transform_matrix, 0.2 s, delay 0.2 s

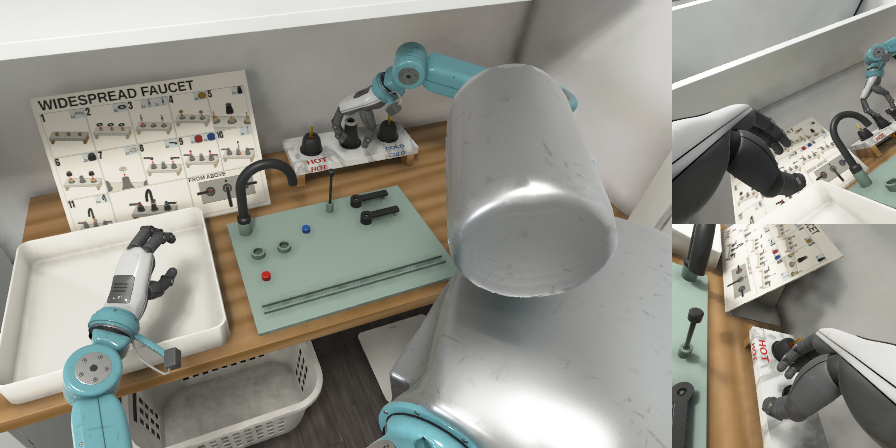R 552 -393 126, 1 -2 -100, 98 19 1, 40, tips 15 19 124, 21 74 125, 4 74 126. L 588 109 148, 35 -78 -52, -37 39 -84, 40, tips 15 -19 124, 21 -75 125, 4 -74 125. Base. Camera 81 375 709, 40 -60 -69, -82 -57 2
right matrix: -0.186 0.982 0.011 0.552 0.982 0.186 -0.025 -0.393 -0.027 0.006 -1.000 0.126; gripper: 0.040; thumb: 0.015 0.019 0.124; index: 0.021 0.074 0.125; middle: 0.004 0.074 0.126
left matrix: -0.859 -0.370 0.354 0.588 -0.490 0.389 -0.780 0.109 0.151 -0.844 -0.515 0.148; gripper: 0.040; thumb: 0.015 -0.019 0.124; index: 0.021 -0.075 0.125; middle: 0.004 -0.074 0.125
base: 0.000 0.000 0.000

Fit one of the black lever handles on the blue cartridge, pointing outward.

right matrix: 0.041 0.999 -0.004 0.504 0.999 -0.041 -0.005 -0.333 -0.005 -0.003 -1.000 0.078; gripper: 0.039
left matrix: -0.859 -0.370 0.355 0.588 -0.490 0.389 -0.780 0.109 0.151 -0.844 -0.515 0.148; thumb: 0.014 -0.019 0.124; middle: 0.004 -0.075 0.125
